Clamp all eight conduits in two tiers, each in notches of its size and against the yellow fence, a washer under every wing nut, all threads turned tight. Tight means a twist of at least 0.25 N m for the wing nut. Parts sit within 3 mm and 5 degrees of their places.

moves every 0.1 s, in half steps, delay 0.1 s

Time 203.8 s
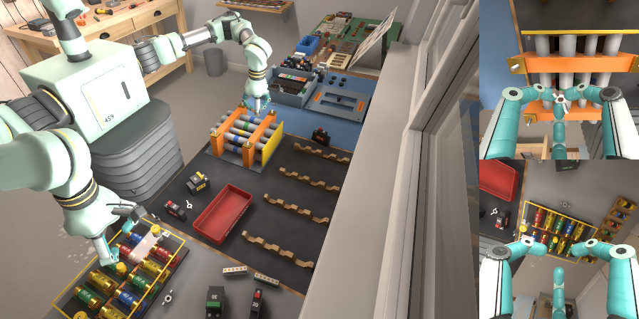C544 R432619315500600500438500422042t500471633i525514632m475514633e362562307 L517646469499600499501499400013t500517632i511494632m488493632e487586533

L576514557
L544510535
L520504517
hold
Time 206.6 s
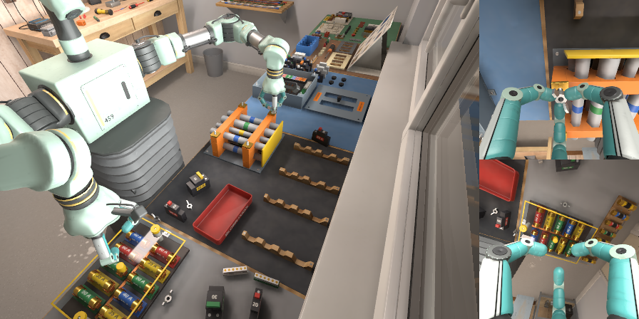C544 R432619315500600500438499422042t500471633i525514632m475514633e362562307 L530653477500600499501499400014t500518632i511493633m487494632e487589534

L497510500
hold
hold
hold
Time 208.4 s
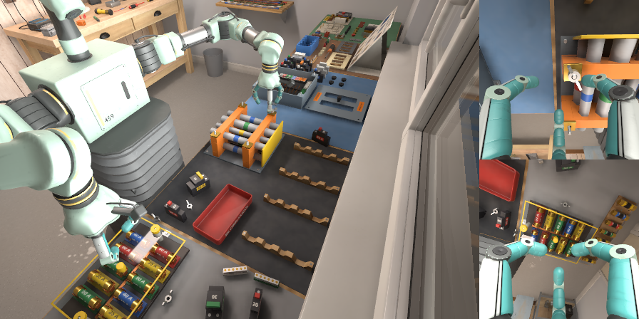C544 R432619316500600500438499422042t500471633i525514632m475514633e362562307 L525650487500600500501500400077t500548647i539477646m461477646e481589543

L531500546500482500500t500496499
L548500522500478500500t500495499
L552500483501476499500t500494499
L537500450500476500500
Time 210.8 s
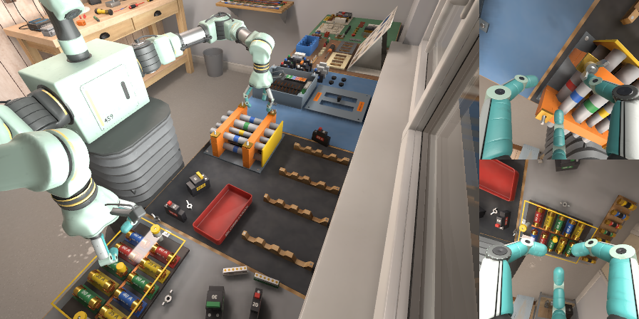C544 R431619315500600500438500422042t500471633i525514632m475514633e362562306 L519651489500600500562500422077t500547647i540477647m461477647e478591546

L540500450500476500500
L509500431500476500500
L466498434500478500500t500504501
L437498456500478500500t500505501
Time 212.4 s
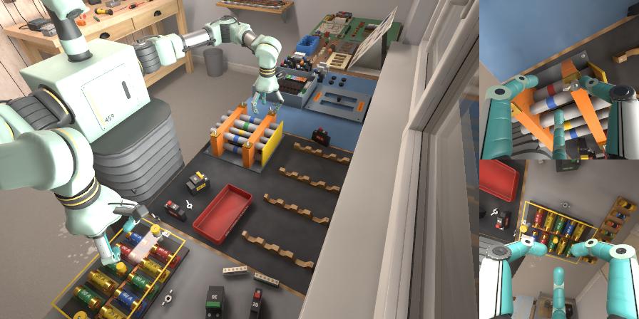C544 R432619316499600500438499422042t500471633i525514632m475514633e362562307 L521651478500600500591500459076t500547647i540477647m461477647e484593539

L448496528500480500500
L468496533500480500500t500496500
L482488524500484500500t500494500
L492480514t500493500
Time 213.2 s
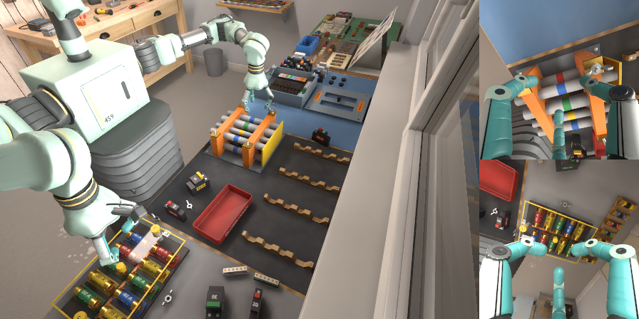C544 R432619316500600500438499422042t500471633i525514632m475514633e362562307 L512647481500600500596500472074t500544646i540477647m461477647e480592544

Lt500502500
hold
hold
hold
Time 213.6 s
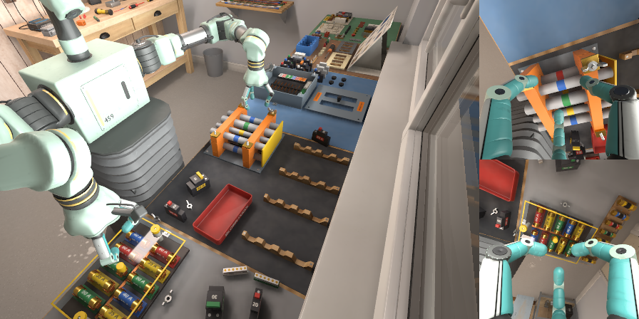C544 R432619315500600500438499422042t500471633i525514632m475514633e362562307 L512645481500600500596500472076t500546646i540477647m461477647e481591544

L517498500t500493494i493504492m507504492
L535500498t500489490i490506487m510506488e515490479
L554500496t500487487i489506487m511507487
L561502495t500489491i490506492m510506492
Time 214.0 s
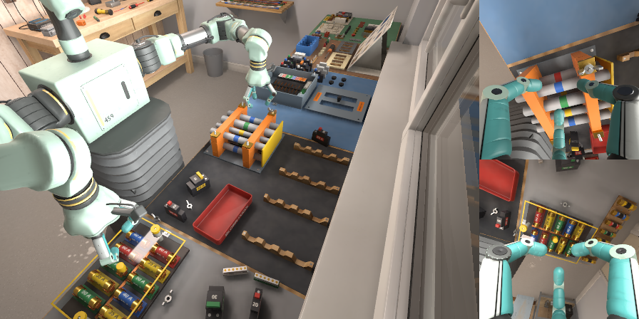C544 R432619316500600500438499422042t500471633i525514632m475514633e362562307 L516645481500600500596500472053t500535637i529483636m470483636e482590542

L561504495t500493496i490506497m510506497
L559506496t500496499i492505499m508505499
L548508496t500497500m505503500
L535510498t500495500
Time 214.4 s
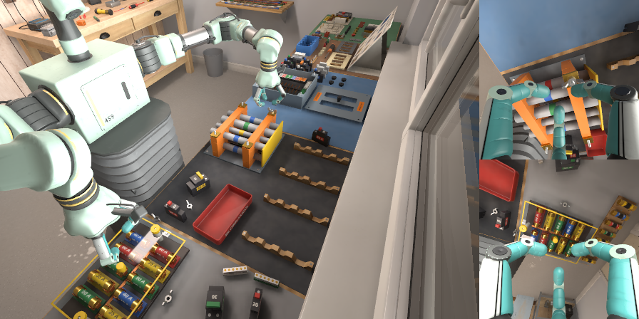C544 R432619315500600500438499422042t500471633i525514632m475514633e362562307 L526646480500600500596500472033t500527633i520488633m480489633e485590538

L520512500t500500501m501500500
L508514500t500498498i494503497m506503497
Lt500497499i499500500m501500500
Lt500495498i496503498m505503498
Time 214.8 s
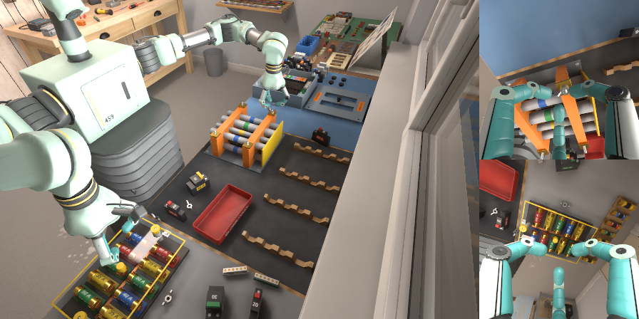C544 R432619315500600500438499422042t500471633i525514632m475514633e362562307 L529649480500600500596500472026t500524632i516490631m484490631e486591536

Lt500497500i502499501m498499501
Lt500499501i502499501
hold
hold
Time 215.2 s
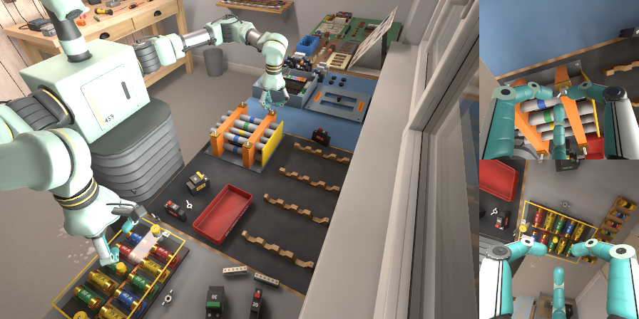C544 R432619315500600500438499422042t500471633i525514632m475514633e362562307 L529649480500600500596500472026t500522633i518490632m482489632e486591536

L497510500
L497522500500502500500
L499530501500508500500
L499530501500522500500
L504520501500548500500
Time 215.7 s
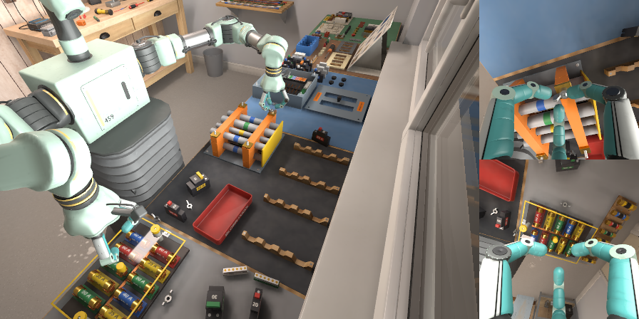C544 R432619315500600500438499422042t500471633i525514632m475514633e362562307 L529652480500600500595500470027t500522633i518489632m482489632e486592536

L504510501500576500500
L507502498500596500500
L507498498500606500500
L508498497500610500500
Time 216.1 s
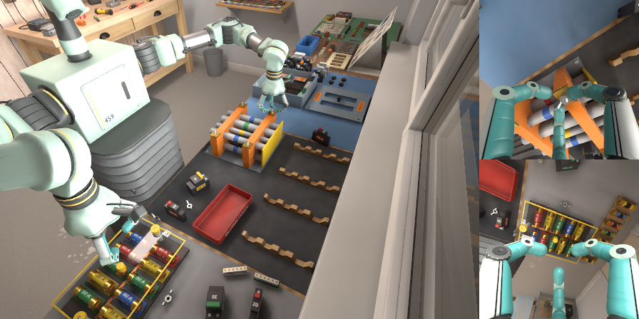C544 R432619316500600500438499422042t500471633i525514632m475514633e362562307 L530654480500600500578500437027t500521633i518489632m481490632e487592535

L507498496500612500500
L506498494500614500500
L504498493500614500500m502499500
L503498491500614500500t500501500
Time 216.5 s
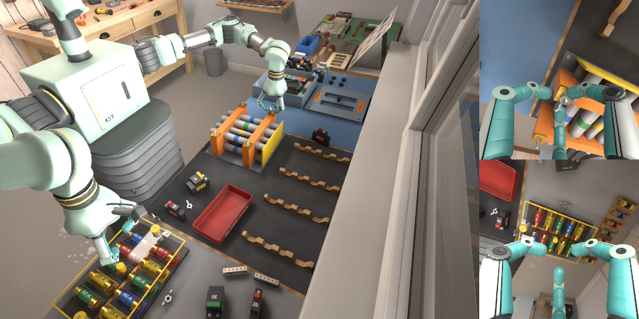C544 R432619316500600500438499422042t500471633i525514632m475514633e362562307 L531654479500600500530500405028t500521633i518489632m479490633e487590534

L501498490500612500500m503499500
L498498490500612500500m504499500
L497498492499608499500m505499499
L496498493499582499500m506498499
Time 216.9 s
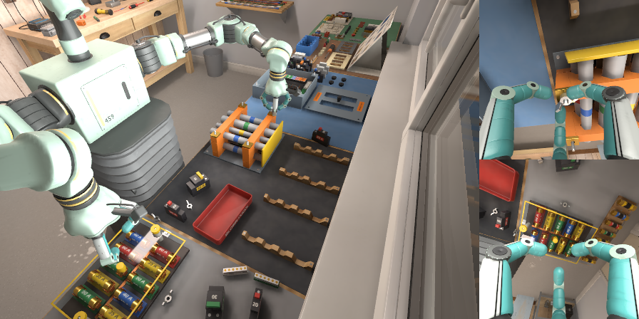C544 R432619315500600500438499422042t500471633i525514632m475514633e362562307 L533654477500600500472500404029t500521632i518489632m477490634e488589532

Lm508498498
Lm509498498
Lt500502500m510498497
Lm511498497
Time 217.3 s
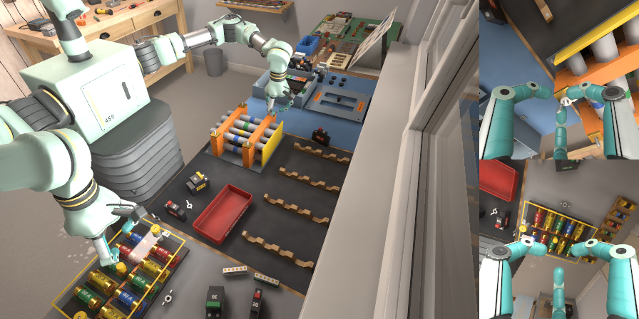C544 R432619315500600500438499422042t500471633i525514632m475514633e362562307 L533654476500600500447500415030t500521632i518489632m475490634e488589532

Lm512498497
L493498504500496500500m513498496
L492498506500464500500m514498496
L492496509500428500500t500505500i503498500m512496496
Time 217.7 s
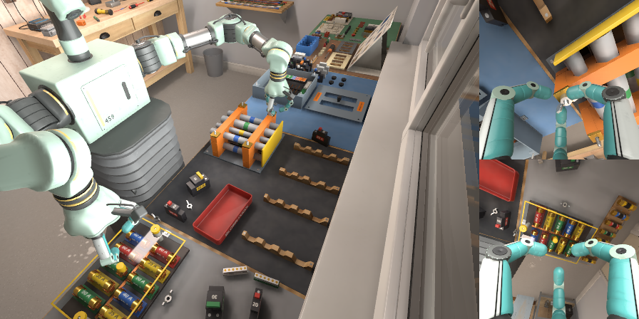C544 R432619315500600500438499422042t500471633i525514632m475514633e362562307 L533654477500600500448500414030t500521632i518489632m476490633e488589532

L492492511500406500500t500506500m512496496
L493484510500404500500i502499500m509496496
L496470507500424500500t500504501
L497456503499448499500t500504500i503498500m500496499
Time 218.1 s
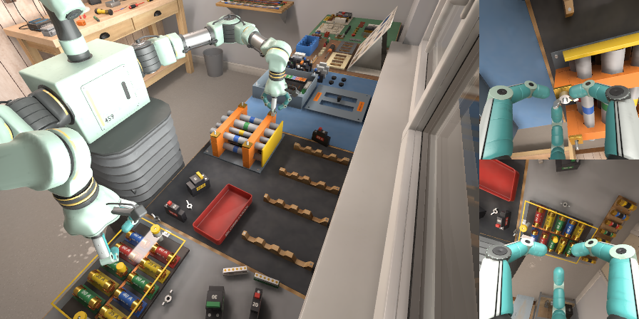C544 R432619316500600500438499422042t500471633i525514632m475514633e362562307 L532653478500600500491500400031t500527632i521488632m486485630e488590533

L490434493500468500500t500504500i506497500m492497501e500468494
L478420479500476500500m487500503
L454436450500466500500t500501500
L429466421500452500500m493502502
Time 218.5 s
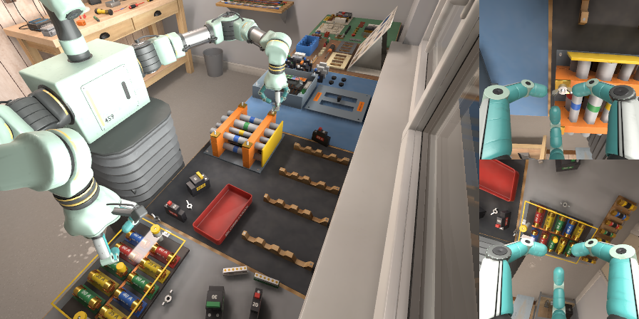C544 R432619316500600500438499422042t500471633i525514632m475514633e362562307 L530644477500600500511500401042t500531632i526485632m479484631e487585533

L412496398500440500500
L405512386500434500500m498500500
L402516383500432500500
L402518383499430501500
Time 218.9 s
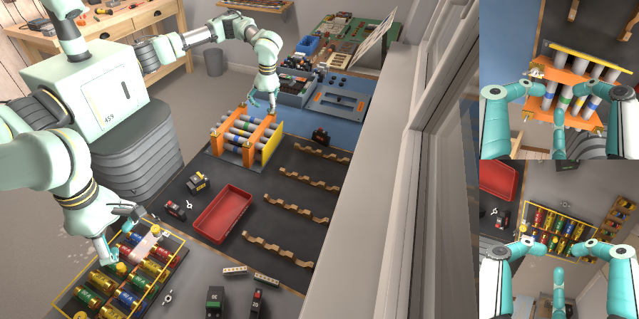C544 R432619315500600500438499422042t500471633i525514632m475514633e362562307 L518643462500600500540500408045t500531632i527485632m474485633e492586525

L400518384499430501500
L400518384499430501500
L399518383499430501500
L399518383500430500500
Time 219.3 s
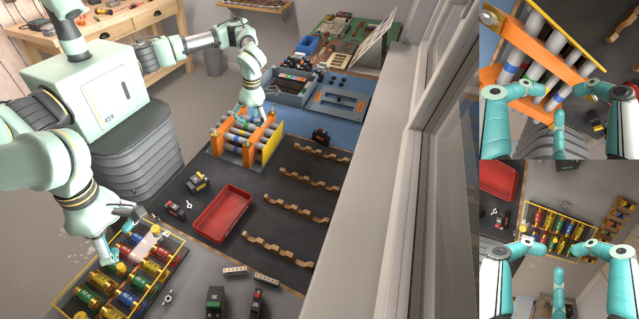C544 R432619315500600500438499422042t500471633i525514632m475514633e362562307 L503646444500600500570500429045t500531632i527485632m474485632e497589511

L399518383500426500500
L400518384500422500500
L400518384499418501500
L400518384497416500500
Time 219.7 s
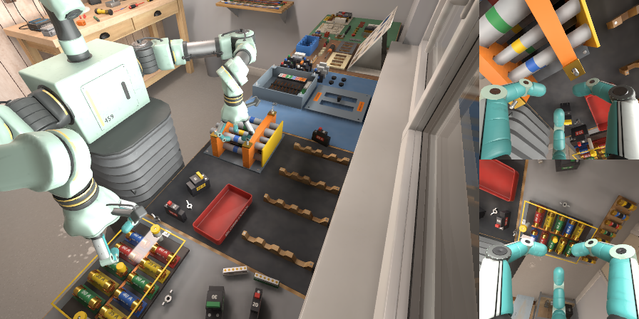C544 R432619315500600500438499422042t500471633i525514632m475514633e362562307 L488649425500600501592500461045t500531632i527485632m474485632e501595491

L400516384497416500500
L400516384499416499500
L400516384500416500500
L400518384500416500500
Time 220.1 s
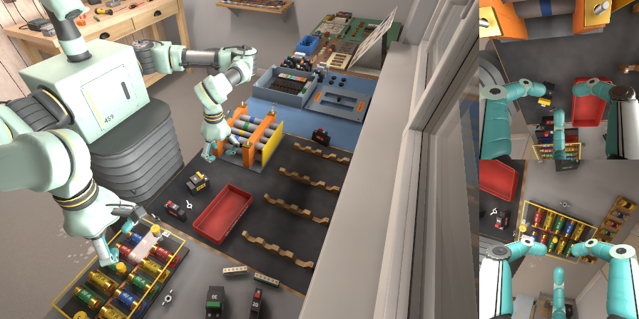C544 R432619315500600500438500422042t500471633i525514632m475514633e362562307 L474652407500600500600500504045t500531632i527485632m474485632e499602468

L402520386499420501500
L403526390497424500500
L412540401497428500500
L425558417497432500500e442556405
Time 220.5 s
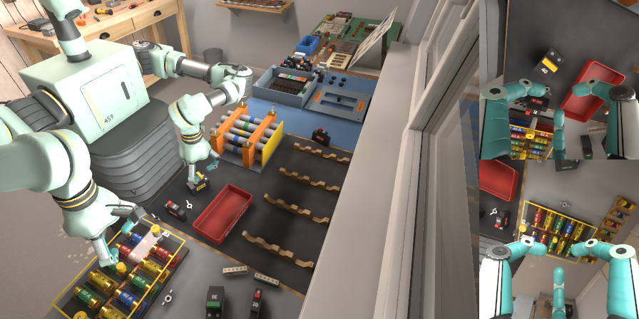C544 R432619315500600500438500422042t500471633i525514632m475514633e362562307 L459656389500600500590500545045t500531632i527485632m474485632e491609447

L451582444499450501500e457562444
L473594471500468500500e471558475
L491580492e487542496
L497552500e496520501
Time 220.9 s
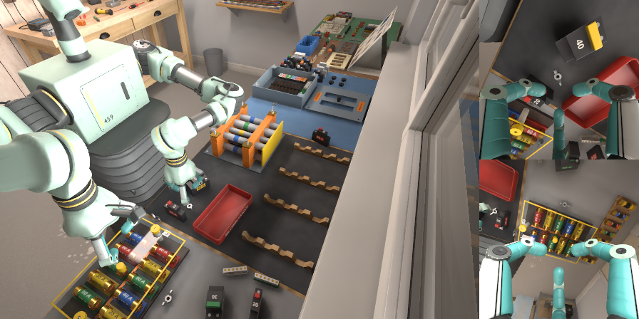C544 R432619315500600500438500422042t500471633i525514632m475514633e362562307 L451668380500600501575500567045t500531632i527485632m474485632e486617440

hold
hold
hold
hold
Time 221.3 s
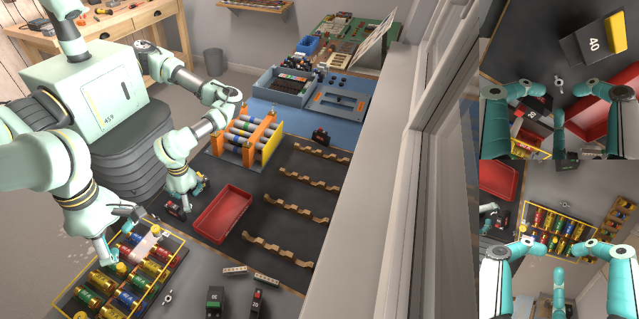C544 R432619315500600500438500422042t500471633i525514632m475514633e362562307 L451673380500600500574500568045t500531632i527485632m474485632e486618440

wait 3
L499498504
L500498506
hold
hold
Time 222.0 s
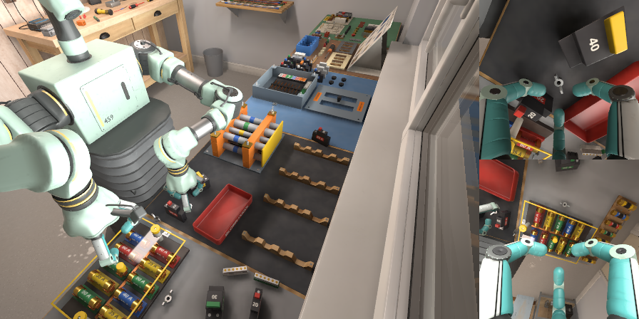C544 R432619315500600500438500422042t500471633i525514632m475514633e362562307 L451673380500600500574500567045t500531632i527485632m474485632e486618441

hold
hold
L499524504499502501500
L499550504499506501500
L499566504
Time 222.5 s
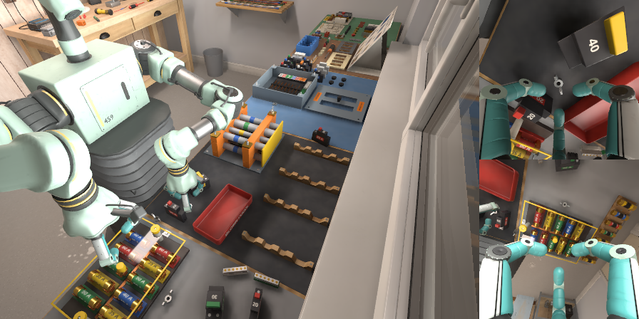C544 R432619315500600500438500422042t500471633i525514632m475514633e362562307 L451676380500600500574500567045t500531632i527485632m474485632e486620441

L499562504
L497542503
L499524501499500499500
L499508501
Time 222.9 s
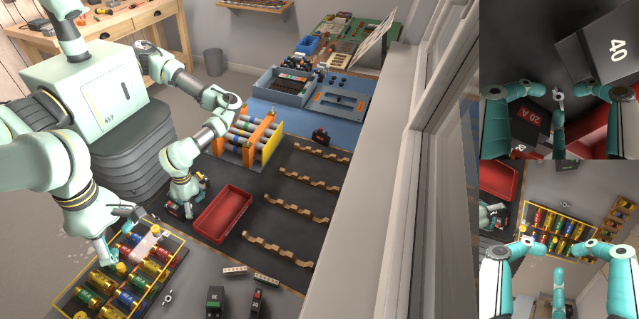C544 R432619315500600500438500422042t500471633i525514632m475514633e362562307 L451684380499600500576500566045t500531632i527485632m474485632e485625442

hold
hold
hold
Lt500497500i496502500m504502500
hold
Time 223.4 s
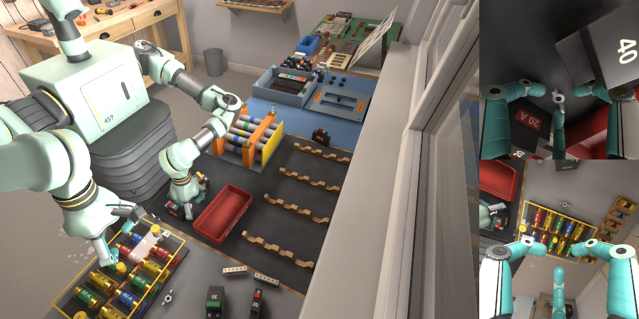C544 R432619315500600500438500422042t500471633i525514632m475514633e362562307 L451684380500600500575500566044t500530632i526485632m474485632e484626442

Lt500496500i496502500m504502500
Lt500495500i496502500m504503500
Li496502500m504503500
Lt500496500i496502500m504503500
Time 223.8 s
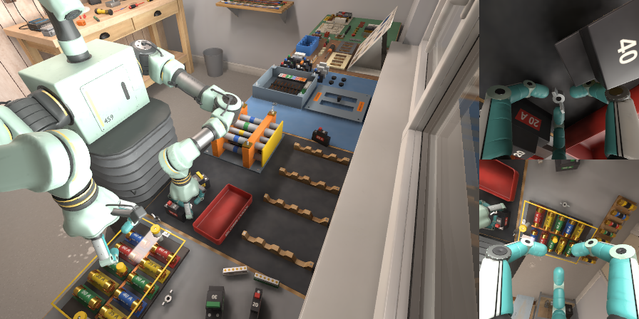C544 R432619315500600500438500422042t500471633i525514632m475514633e362562307 L451684380500600500575500566033t500524632i521488632m479488632e484626442

Lt500497500i496502500m504502500
Lt500497500i496502500m504502500
Lt500497500i496502500m504502500
Lt500496500i496502500m504502500
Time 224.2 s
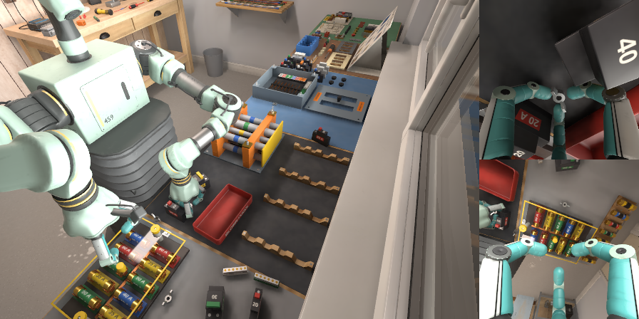C544 R432619315500600500438500422042t500471633i525514632m475514633e362562307 L451684380500600500575500566024t500521633i517490632m483490632e484626442

Lt500496500i496503500m504502500
Lt500496500i496503500m504502500
Lt500496500i496503500m504503500
Lt500501500i501500500m504503500
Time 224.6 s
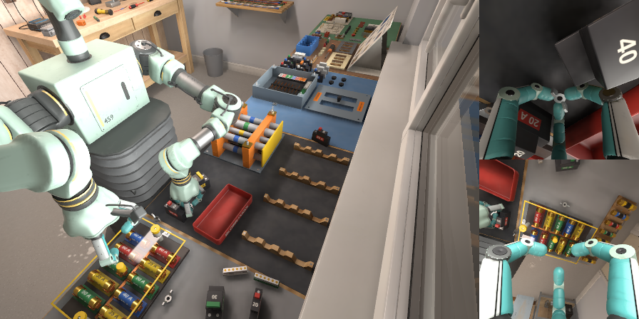C544 R432619315500600500438500422042t500471633i525514632m475514633e362562307 L451684380500600500575500566015t500517633i513492633m488493633e484626442

Lt500500499i499501499m501501499
Lt500497498i496503497m503502497
Lt500494497i492505495m505503496
Li493504496m504502497
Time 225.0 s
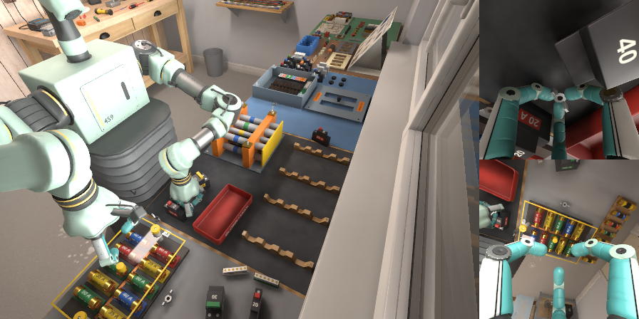C544 R432619315500600500438500422042t500471633i525514632m475514633e362562307 L451684380500600500575500566014t500517632i513493632m489494632e484626442

Lm504502497
hold
L500486503t500496498
L500466503i495504497
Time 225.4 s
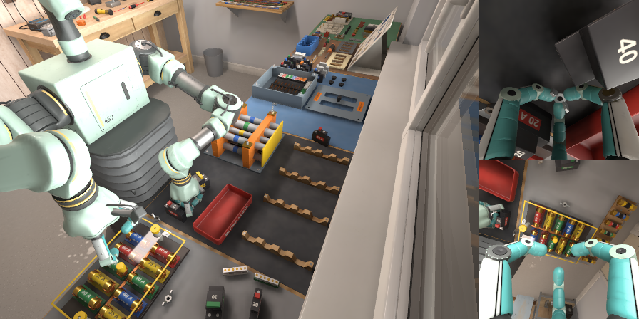C544 R432619315500600500438500422042t500471633i525514632m475514633e362562307 L451684380500600500575500566013t500516632i512492632m489494632e484625442

L500434503
L500398503
L500372506
L500356508
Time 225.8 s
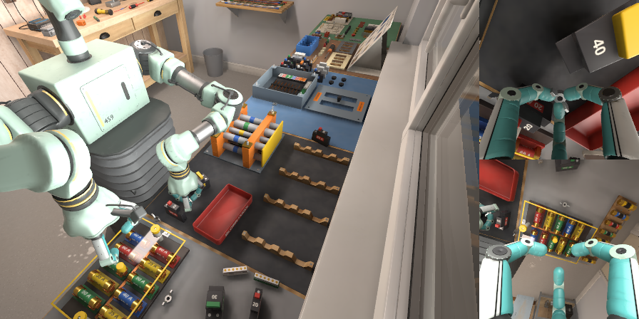C544 R432619315500600500438500422042t500471633i525514632m475514633e362562307 L451672380500600499575501566013t500516633i512492633m489494632e487617441

L508360527
L521376556
L536404587
L549436614t500496497i495505496m505501498
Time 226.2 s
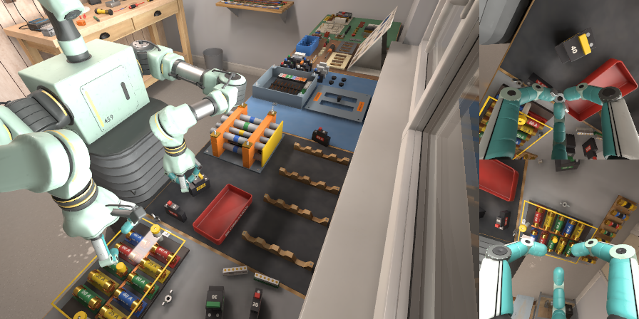C544 R431619315500600500438500422042t500471633i525514632m475514633e362562307 L454652386500600499575501566013t500516633i512492633m489494632e491604445

L553464629t500495497i494506495m505502497
L556482638i493506495m506502497
L556490640
L556492640t500495497
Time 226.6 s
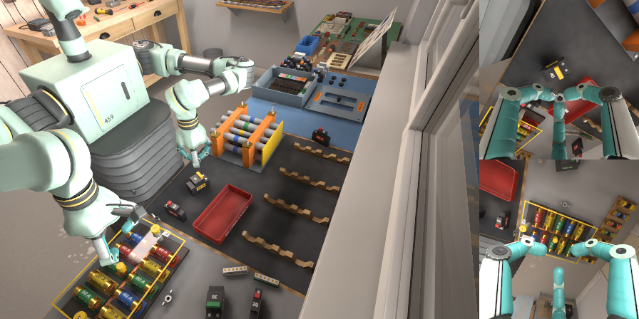C544 R432619315500600500438500422042t500471633i525514632m475514633e362562307 L462648406500600499575501566013t500516632i513493632m489494632e499601465

L556494640
L556494640
L556494640i492506494
L558494639m506503496
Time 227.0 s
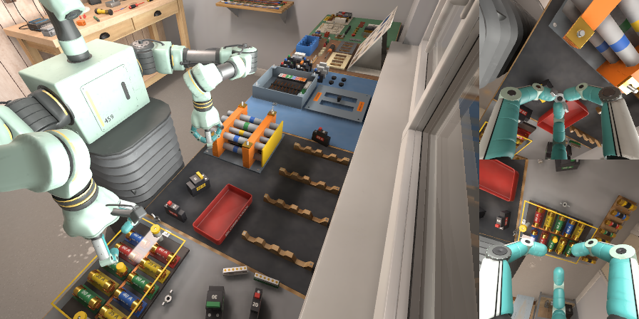C544 R432619315500600500438500422042t500471633i525514632m475514633e362562307 L471647427500600499575501566013t500516632i513493632m489494632e501600490

L558494639
L558494639
L556494640
L555494639
